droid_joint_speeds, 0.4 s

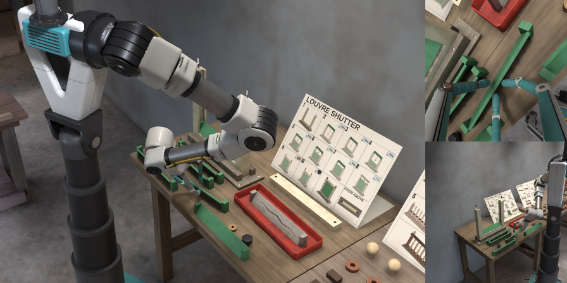R joints 40 47 -119 119 -8 -80 -54, 334 -182 44, 48 -14 -87, -83 24 -50, 26, tips 0 -20 200, 16 10 200, -17 10 199. Torso joints 513. Base. Camera -870 -965 1206, 71 42 -56, 52 -86 0

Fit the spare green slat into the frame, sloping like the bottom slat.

[-0.01, -0.02, 0.01, -0.07, 0.00, 0.06, 0.00, 0.85, 0.000, 0.000, 0.000, 0.000, 0.000, 0.000, 0.000, 0.000, 0.000, 0.000, 0.000, 0.000, 0.000]
